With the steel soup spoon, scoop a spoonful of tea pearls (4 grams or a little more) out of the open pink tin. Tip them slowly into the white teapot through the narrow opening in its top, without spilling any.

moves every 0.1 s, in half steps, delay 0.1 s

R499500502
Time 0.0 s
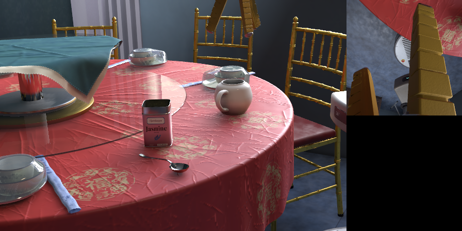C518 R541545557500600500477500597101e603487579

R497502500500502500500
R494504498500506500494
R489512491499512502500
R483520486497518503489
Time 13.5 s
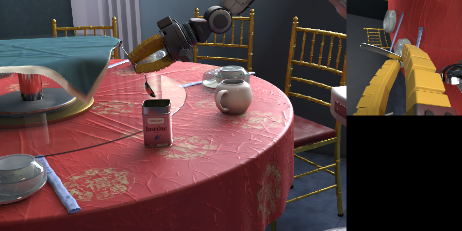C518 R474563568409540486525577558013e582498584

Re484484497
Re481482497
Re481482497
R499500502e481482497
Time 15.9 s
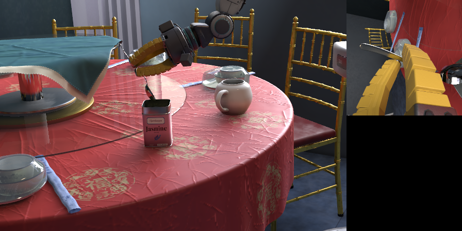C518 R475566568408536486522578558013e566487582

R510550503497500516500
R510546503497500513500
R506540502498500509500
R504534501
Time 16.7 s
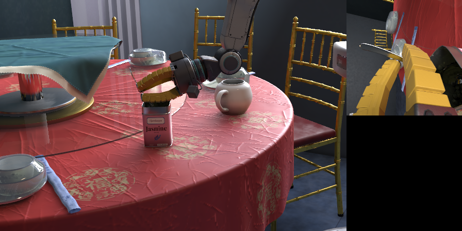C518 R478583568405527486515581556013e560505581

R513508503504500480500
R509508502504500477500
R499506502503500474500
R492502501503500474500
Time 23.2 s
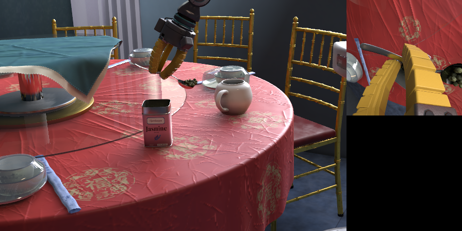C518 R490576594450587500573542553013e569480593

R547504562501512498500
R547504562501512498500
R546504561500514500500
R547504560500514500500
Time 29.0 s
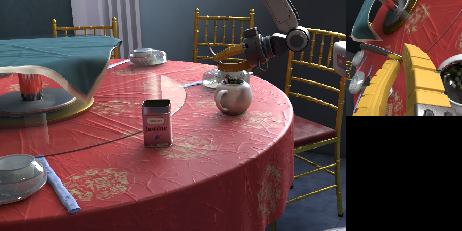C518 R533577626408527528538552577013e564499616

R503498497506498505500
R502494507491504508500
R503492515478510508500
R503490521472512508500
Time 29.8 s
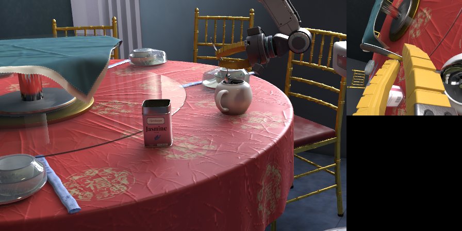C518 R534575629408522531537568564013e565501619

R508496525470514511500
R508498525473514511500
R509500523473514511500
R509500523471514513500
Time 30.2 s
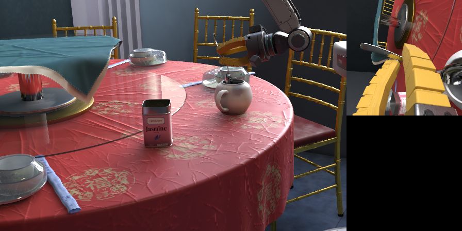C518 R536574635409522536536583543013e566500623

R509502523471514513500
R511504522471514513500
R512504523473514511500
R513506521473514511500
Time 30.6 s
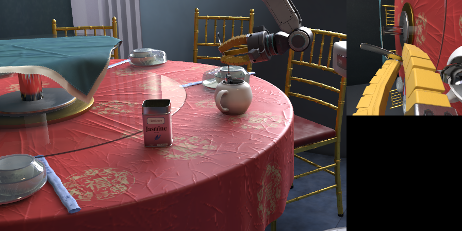C518 R538574639411521540531593520013e567501626

R513508519471514513500
R512508517474512512500
R508506515480510509500
R505504509488506505500
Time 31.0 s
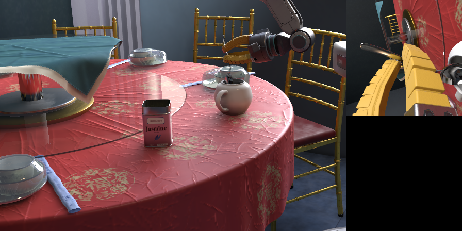C518 R541576644413522544522597495013e569503630

R503502505495504503500
R502502501
R500500500500500500500
hold
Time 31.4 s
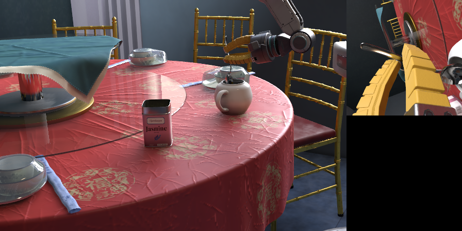C518 R542577645413522545520598491013e569503631

hold
hold
hold
R497494500497500497500
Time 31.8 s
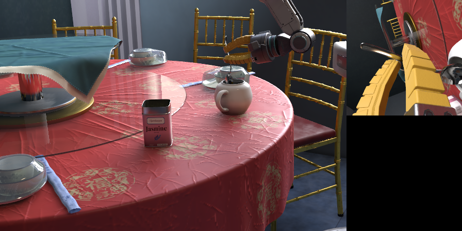C518 R542576645413522545520597491013e569503631

R493488502494500492500
R490480502487500484500
R484474497481500479500
R475476477478496479500
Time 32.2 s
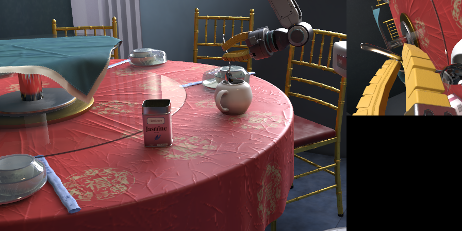C518 R541574646415529544526596486013e571494630

R464482452477492484500
R454490430477488486500
R448496413476486488500
R444498404476486488500
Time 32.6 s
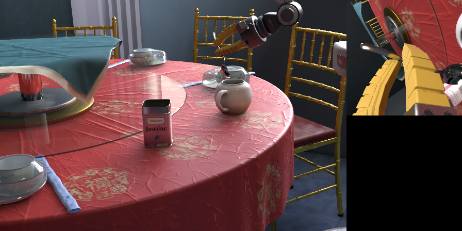C518 R533570637418546533539588472013e577476619

R445500403476486488500
R447506401476488485500
R447510401478488482500
R447514401479490478500
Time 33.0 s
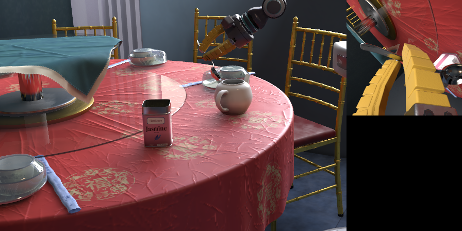C518 R522570617420558516550578462013e578469606

R448516403481492476500
R451516402484492476500
R452516401485494474500
R455516401486496476500
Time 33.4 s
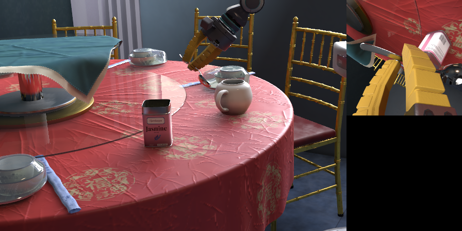C518 R510574596431572502564563456013e578468595

R457516402488496474500
R459516402490498474500
R459514402490500474500
R461512403493502474500
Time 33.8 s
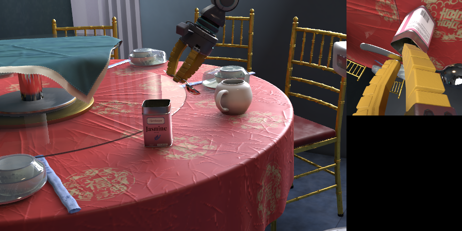C518 R500577575446584493576545452013e574474585

R463510404495502475500
R466510412497502479500
R470510423498502480500
R475516433498504483500
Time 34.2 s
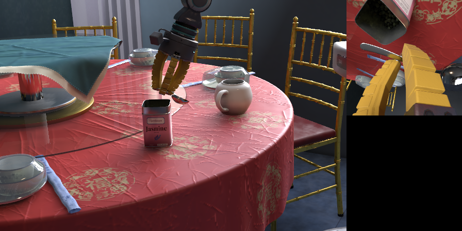C518 R492580555463592491582528450013e568487574

R479530444499504486500
R486550460500502490500
R494570479
R497582495
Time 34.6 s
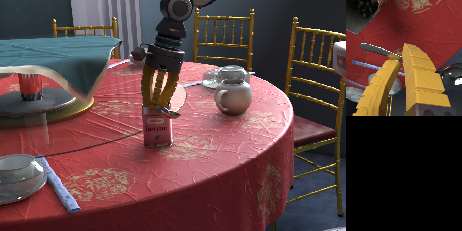C518 R487589542475596492584518448013e562511567

R498586499
R500578500
R499566502
R499550502
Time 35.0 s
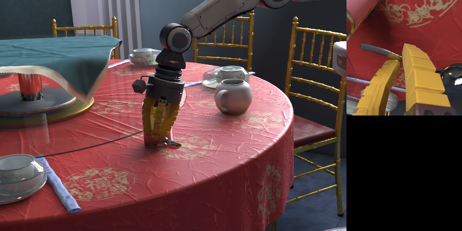C518 R487606542474596492584518448013e562522567

R500536503
R502524501
R502514501
R500506500
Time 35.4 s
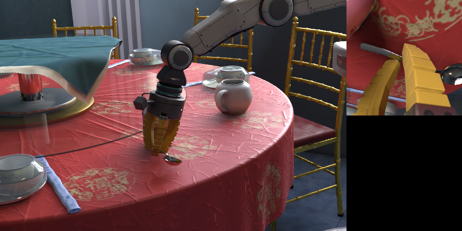C518 R487615542474596492583518448013e562532567

hold
R502500501
hold
hold
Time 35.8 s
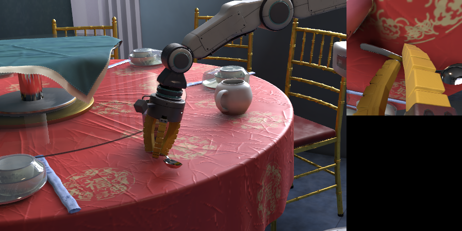C518 R487616542474596492583518448013e562534567

hold
hold
R500498503
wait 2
R502498501
hold
R502498501500500500518
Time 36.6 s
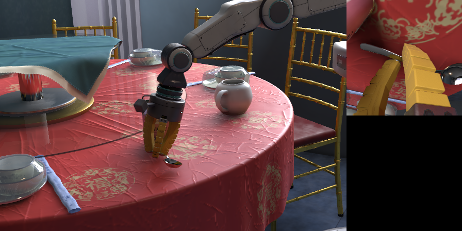C518 R487615542474596492583518448013e562534567

hold
hold
hold
hold
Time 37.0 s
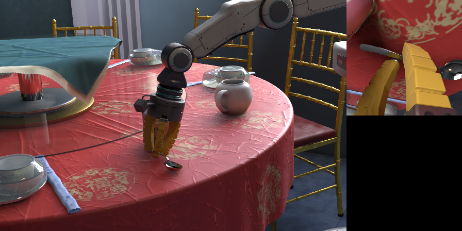C518 R487615542474596492583518448021e562533567

hold
hold
R502494501
R503488503
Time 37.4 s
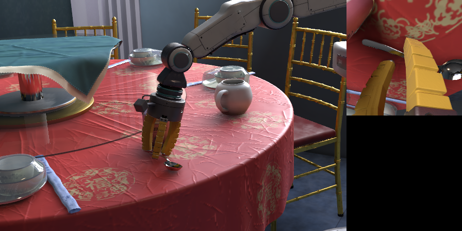C518 R487615542474596492584518448032e562533567

R506474502
R509460502500500500503
R516442500
R523430498500498500508
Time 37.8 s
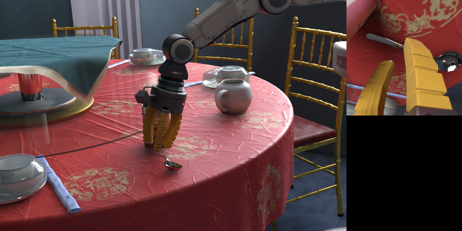C518 R488609542474596491583518448032e562524567

R528420497
R532418496500498500511
R531420494501498498500
R527428496501498498500
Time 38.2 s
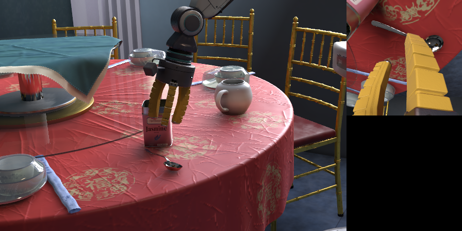C518 R494592541473596491584519449045e564502566

R520448498501498498500
R511468499
R506486499
hold
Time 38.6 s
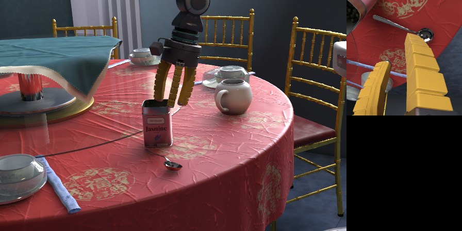C518 R498582541474596491585518450045e568491566

R502500501500500500500
hold
hold
hold
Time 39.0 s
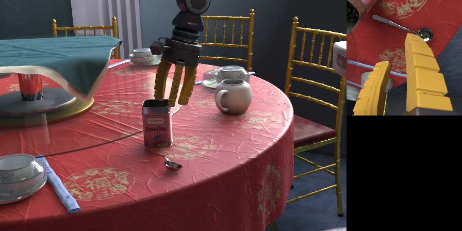C518 R498582540474596491585518450045e568491566

hold
hold
hold
hold
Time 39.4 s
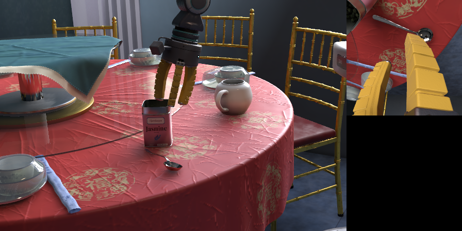C518 R498582540474596491585518450045e568491566

done
